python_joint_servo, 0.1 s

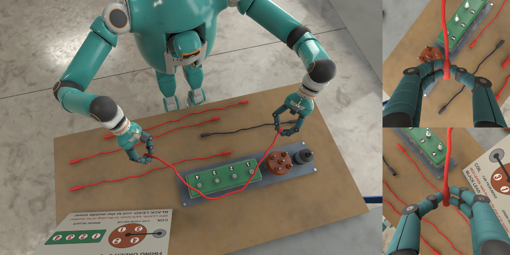R joints 53 62 -13 108 73 -92 83, 534 -275 218, 47 25 -85, 70 -69 18, 9, tips 0 -13 144, 12 13 147, -12 12 146. L joints 67 52 -22 87 -104 88 -117, 602 211 220, 39 -39 -83, -86 -48 -17, 9, tips 0 14 144, 12 -12 146, -12 -11 146. Torso joints 476. Base. Camera 738 -191 951, -32 12 -94, 33 94 1
right.servo_j([0.933, 1.077, -0.220, 1.877, 1.268, -1.612, 1.453])
right.gripper.move(0.009)
right.move_thumb(0.000, -0.013, 0.144)
right.move_index(0.012, 0.013, 0.147)
right.move_middle(-0.012, 0.012, 0.146)
left.servo_j([1.168, 0.908, -0.391, 1.523, -1.821, 1.539, -2.041])
left.gripper.move(0.009)
left.move_thumb(0.000, 0.014, 0.144)
left.move_index(0.012, -0.012, 0.146)
left.move_middle(-0.012, -0.011, 0.146)
torso.move(0.476)
base.move(0.000, 0.000, 0.000)

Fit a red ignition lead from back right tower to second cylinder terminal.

right.servo_j([0.972, 0.988, -0.256, 1.927, 1.140, -1.560, 1.653])
right.gripper.move(0.000)
right.move_thumb(0.000, 0.013, 0.130)
right.move_index(0.012, -0.010, 0.135)
right.move_middle(-0.012, -0.009, 0.136)
left.servo_j([1.121, 0.912, -0.332, 1.542, -1.828, 1.453, -1.959])
left.gripper.move(0.000)
left.move_thumb(0.000, -0.012, 0.130)
left.move_index(0.012, 0.010, 0.135)
left.move_middle(-0.012, 0.010, 0.136)
